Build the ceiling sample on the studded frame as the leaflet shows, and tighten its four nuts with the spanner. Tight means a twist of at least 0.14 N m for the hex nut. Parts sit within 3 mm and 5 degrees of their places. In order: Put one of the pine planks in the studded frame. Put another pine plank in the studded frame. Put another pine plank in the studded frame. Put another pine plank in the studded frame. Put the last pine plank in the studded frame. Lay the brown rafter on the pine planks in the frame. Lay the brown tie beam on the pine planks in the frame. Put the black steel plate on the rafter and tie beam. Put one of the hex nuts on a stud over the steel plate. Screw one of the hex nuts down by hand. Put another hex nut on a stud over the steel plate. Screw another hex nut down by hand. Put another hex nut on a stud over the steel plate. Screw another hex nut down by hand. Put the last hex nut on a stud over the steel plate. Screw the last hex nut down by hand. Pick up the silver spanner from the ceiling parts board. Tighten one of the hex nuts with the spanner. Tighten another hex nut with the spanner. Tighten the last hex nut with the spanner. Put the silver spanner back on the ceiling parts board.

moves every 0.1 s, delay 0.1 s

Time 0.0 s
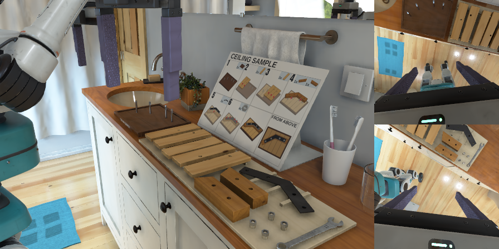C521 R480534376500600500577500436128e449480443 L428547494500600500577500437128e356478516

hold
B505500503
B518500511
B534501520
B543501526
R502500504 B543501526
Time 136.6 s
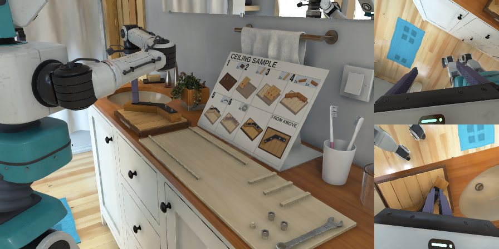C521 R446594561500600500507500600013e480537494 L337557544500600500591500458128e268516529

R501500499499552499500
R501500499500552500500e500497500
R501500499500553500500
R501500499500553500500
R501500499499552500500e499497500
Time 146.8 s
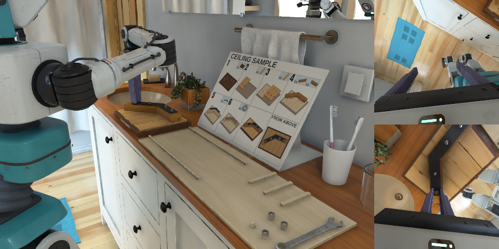C521 R446594561500600500472500404019e480535494 L337557544500600500591500458128e268516529

R500500500500447500500e499499501
R500500500500447500500
R500500500500448500500
R500500500500448500500
R500500500500447500500e500500500
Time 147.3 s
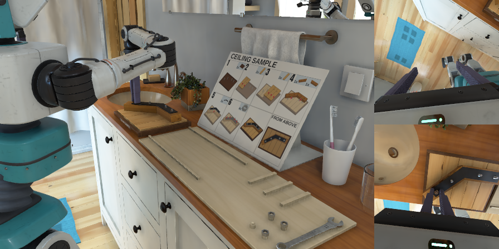C521 R446594561500600500566500425019e480536494 L337557544500600500591500458128e268516529

R500500500500447500500
R500500500500448500500
R500501500500448500500
R500500500500447500500e499500501
R500500500500447500500
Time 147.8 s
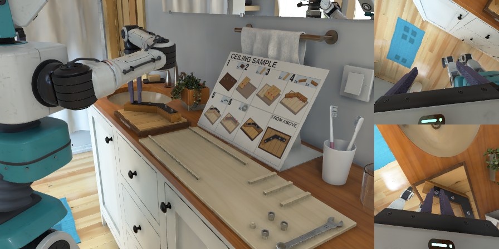C521 R446594560500600499599500516019e480537494 L337557544500600500591500458128e268516529

R500499500501448500500
R500500500501448500500
R500500500500447499500e500499499
R500501500500447499500
R500500500500448500500
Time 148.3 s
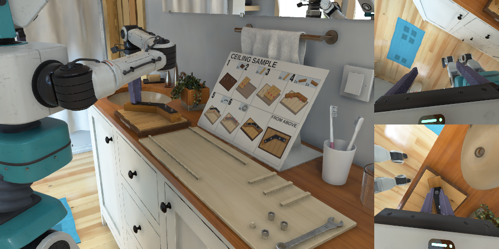C521 R446594561500600500539500592019e480537494 L337557544500600500591500458128e268516529

R500500500500448500500e501500499
R501500500500447500500
R500500500500447500500
R500500500500448500500
R500500500500448500500e499498501
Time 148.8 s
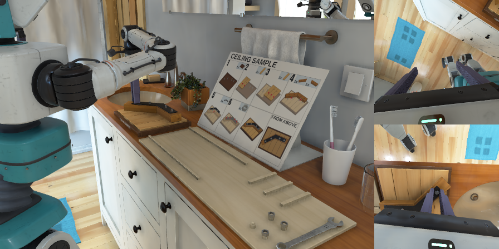C521 R446594560500600500443500582019e480539494 L337557544500600500591500458128e268516529

R500500500500447500500
R500500501500447500500
R500500500500451500500
R500500500500470500500
R500500500500490500500
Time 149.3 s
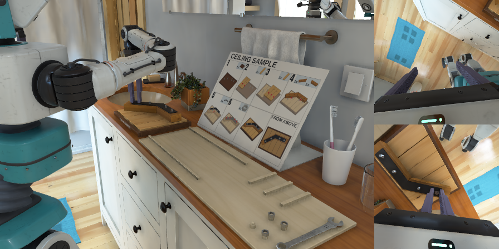C521 R446594561500600500401500510019e479539494 L337557544500600500591500458128e268516529

hold
R499500500500500500497
R499500500500500500496
R500500500
R500500500500500500497
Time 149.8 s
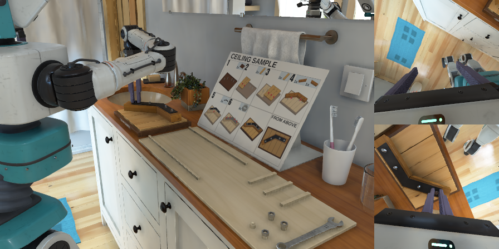C521 R446594561500600500400500509015e479539495 L337557544500600500591500458128e268516529

hold
hold
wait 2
R500500500500522500500e500496500
R500500500500543500500
R500500500501550500500
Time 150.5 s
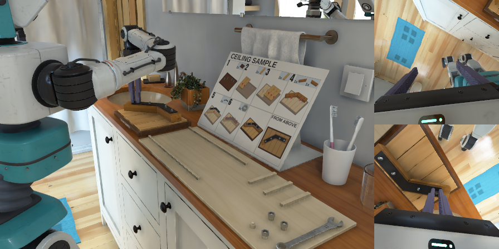C521 R446594561500600500408500540013e479538494 L337557544500600500591500458128e268516529

R500500500500550500500
R501500500500550500500e499497501
R501500500500550500500
R501500500500550500500
R501500500500550500500
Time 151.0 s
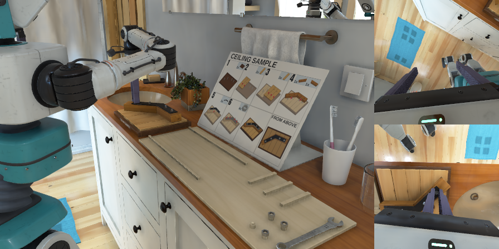C521 R446594561500600500480500598013e480538494 L337557544500600500591500458128e268516529

R501500500500550499500e500496499
R501500499500550499500
R501500499500550500500
R501500499499550500500
R501500499499550500500e499497500
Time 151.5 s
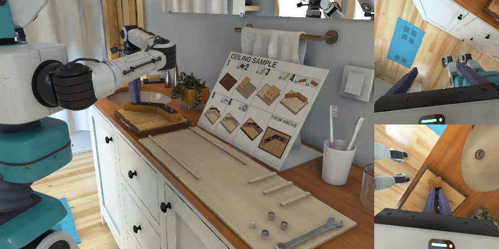C521 R446594561500600500569500573013e480538494 L337557545500600500591500458128e268516529

R501500499500550500500
R500500499500550500500
R500500499499550500500
R500500499499550500500e499497500
R500500499500550500500
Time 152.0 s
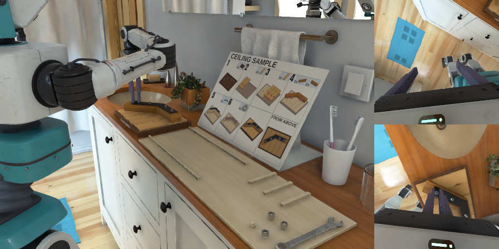C521 R446594561500600500599500486013e479536494 L337557544500600500591500458128e268516529

R500500499500550500500
R500500499500550500500e500498500
R500500499499550500500
R500500499500550500500
R500500499500550500500e500498500
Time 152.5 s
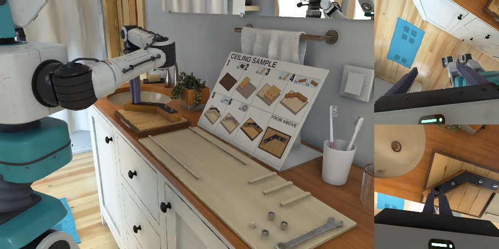C521 R446594561500600500545500411013e480536494 L337557544500600500591500458128e268516529

R500500499500546501500
R500500499500529500500
R500500499500510500500
hold
hold
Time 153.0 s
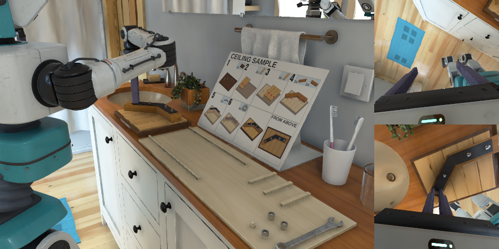C521 R446595561500600500502500400013e480535494 L337557544500600500591500458128e268516529

R500500499499500500507
hold
hold
hold
hold
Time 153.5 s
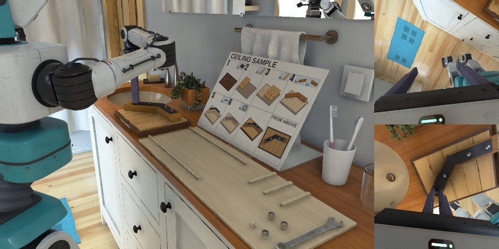C521 R446595560500600500501500400020e480535494 L337557544500600500591500458128e268516529

hold
R500494500500499500500
R501485498
R507483487500496500504
R516490472500492500500e526493476
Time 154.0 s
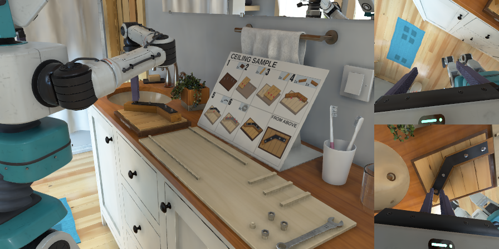C521 R447590558500600500504500400024e481533492 L337557545500600500591500458128e268516529

R523497461500490500500
R526499455500488500500
R526499454499487500500
R526500453499487500500
R526501454499488501500
